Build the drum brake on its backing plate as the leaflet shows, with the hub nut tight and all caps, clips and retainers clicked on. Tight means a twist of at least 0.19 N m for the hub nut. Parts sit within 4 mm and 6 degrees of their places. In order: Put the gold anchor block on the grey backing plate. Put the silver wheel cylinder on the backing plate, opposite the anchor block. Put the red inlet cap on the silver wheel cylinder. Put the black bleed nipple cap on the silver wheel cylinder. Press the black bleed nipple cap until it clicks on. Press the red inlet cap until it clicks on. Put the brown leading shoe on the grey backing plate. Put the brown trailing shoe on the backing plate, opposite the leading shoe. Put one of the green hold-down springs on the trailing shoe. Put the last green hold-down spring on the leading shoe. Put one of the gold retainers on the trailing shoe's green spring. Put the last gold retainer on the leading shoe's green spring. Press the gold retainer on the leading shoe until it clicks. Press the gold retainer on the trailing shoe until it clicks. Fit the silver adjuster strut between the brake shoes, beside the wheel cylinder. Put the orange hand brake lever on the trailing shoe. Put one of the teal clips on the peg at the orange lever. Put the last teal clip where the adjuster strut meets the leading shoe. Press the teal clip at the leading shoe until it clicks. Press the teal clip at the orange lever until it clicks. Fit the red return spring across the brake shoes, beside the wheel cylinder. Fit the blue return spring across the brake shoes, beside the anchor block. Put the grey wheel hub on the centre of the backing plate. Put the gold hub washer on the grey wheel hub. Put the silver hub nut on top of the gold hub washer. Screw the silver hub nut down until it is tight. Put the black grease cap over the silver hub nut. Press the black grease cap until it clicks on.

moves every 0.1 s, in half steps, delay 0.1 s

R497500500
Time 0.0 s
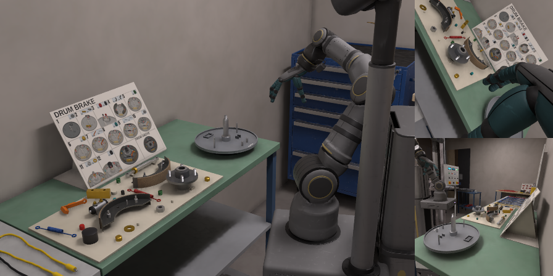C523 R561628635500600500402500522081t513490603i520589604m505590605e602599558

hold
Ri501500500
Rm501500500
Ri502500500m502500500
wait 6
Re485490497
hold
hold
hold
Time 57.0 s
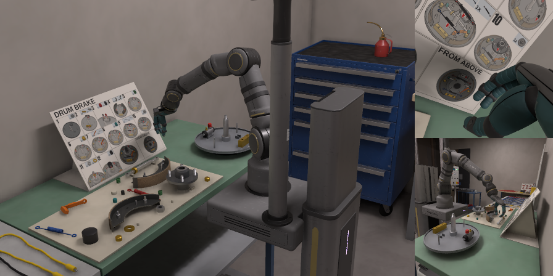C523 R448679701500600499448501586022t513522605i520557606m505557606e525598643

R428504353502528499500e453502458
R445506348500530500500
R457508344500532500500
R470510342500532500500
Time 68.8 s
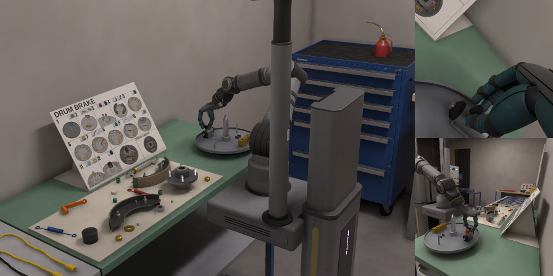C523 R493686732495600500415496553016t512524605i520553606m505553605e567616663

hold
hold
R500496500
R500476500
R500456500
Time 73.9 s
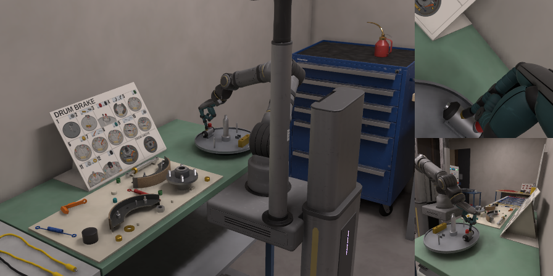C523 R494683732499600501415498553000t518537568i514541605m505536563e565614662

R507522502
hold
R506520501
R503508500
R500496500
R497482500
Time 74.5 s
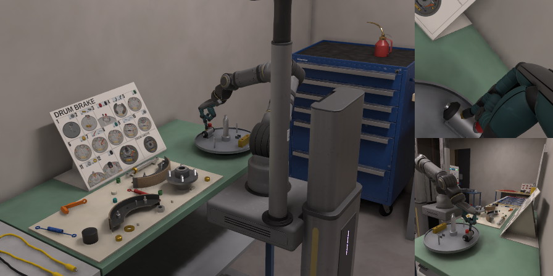C523 R494683732499600501415499553000t518537568i514540604m505536563e565614662

R497470500i499501500
R497468500
Ri500501500
hold
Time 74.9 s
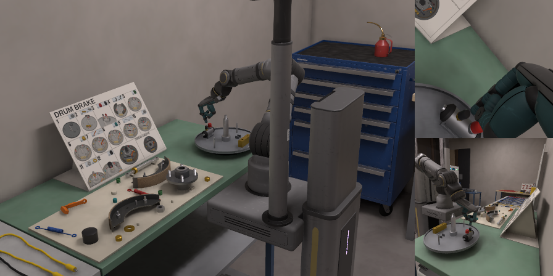C523 R493679732500600501415500553000t518537568i515539604m505536563e564613661

Ri500501500
Ri500501500
Ri500502501
R500500503
R507496512i499503501
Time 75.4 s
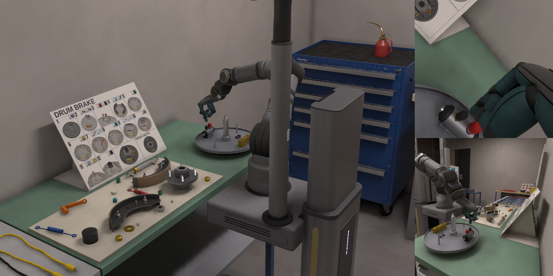C523 R493678732500600501415500553000t518537568i515538604m505536563e564612661

R515494526
R520498533
R518506534
R513508523
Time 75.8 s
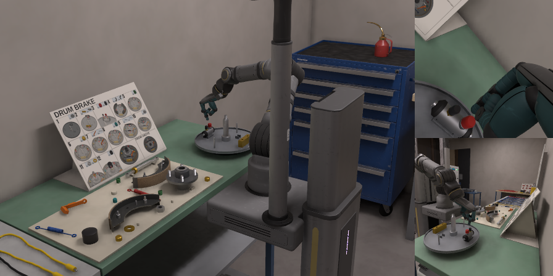C523 R496678735500600501415500553000t518537568i514540605m505536563e564614662

hold
hold
R501502502
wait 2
R498508501
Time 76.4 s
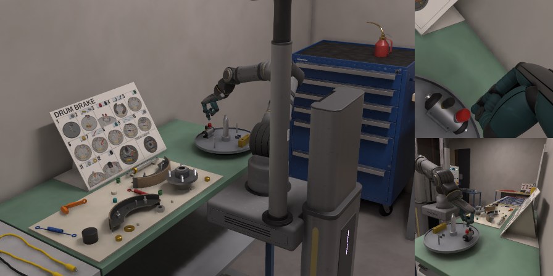C523 R497679738500600501415500553000t518537568i514540605m505536563e564616663

R498516501
R498520501
R500520500
R501516502
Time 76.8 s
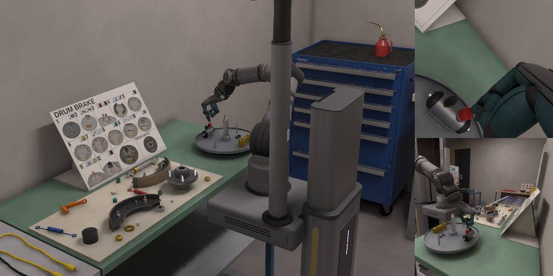C523 R497681738500600501415500553000t518537568i514540605m505536563e564616664

R503516500
R504514502
R506518501
R507520502
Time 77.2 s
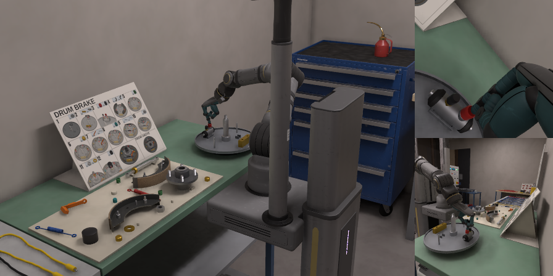C523 R497682738500600501415499553000t518537568i515540604m505536563e564617664

R508522501
hold
R507524502
Ri500502501
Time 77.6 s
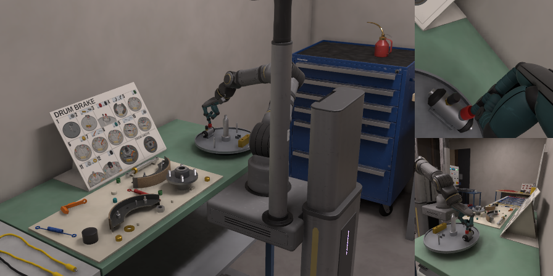C523 R497683738499600501415498553000t518537568i515539604m505536563e565617664

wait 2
R502510499i499503501
R499498498e500500500
R497484500i499503501e499494498
R497472500e499492496
R497470500
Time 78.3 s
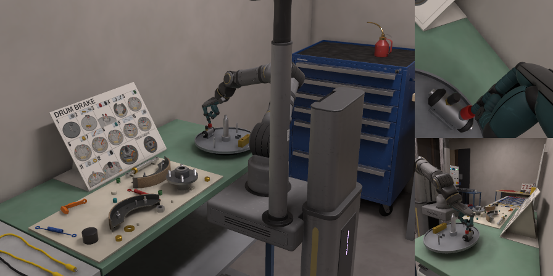C523 R497682738500600501415500553000t518537568i514540605m505536563e565617664

Ri500499500
hold
hold
R498498501i500499500
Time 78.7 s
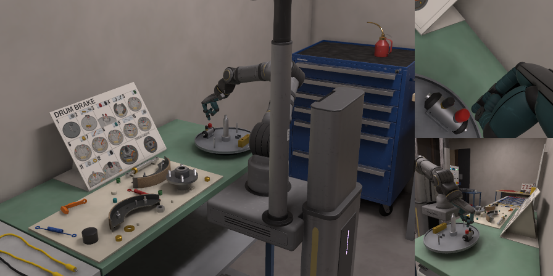C523 R497679738500600501415500553000t518537568i514541605m505536563e565616664

hold
hold
Rt500500507i499507502m500500503
Rt498493524i500524504m499504518
Rt496473536i502538503m499524537
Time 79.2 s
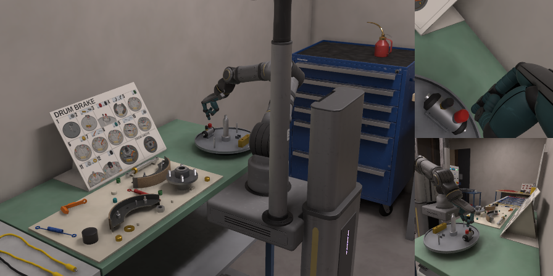C523 R497679738500600501415500553000t518537571i514543605m505536564e565616664

Rt496457530i503538500m500544538
Rt497460515i503527497m501545525
Rt499473501i502517496m501530509
Ri504509497m501518500
